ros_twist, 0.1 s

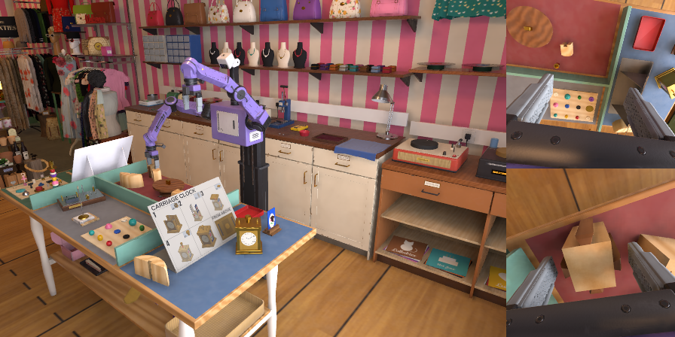R 463 -408 73, 0 0 -100, 9 100 0, 94. L 568 205 567, 0 0 -100, 0 100 0, 94. Base. Camera 1773 1727 934, -69 -63 -35, -67 74 -2

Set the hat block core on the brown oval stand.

right_twist: {linear: {x: 0.000, y: -0.002, z: 0.006}, angular: {x: 0.00, y: 0.00, z: 0.00}}
right_gripper: {position: 0.054}
left_twist: {linear: {x: 0.000, y: 0.000, z: 0.000}, angular: {x: 0.00, y: 0.00, z: 0.00}}
left_gripper: {position: 0.094}
cmd_vel: {linear: {x: 0.000, y: 0.000}, angular: {z: 0.00}}
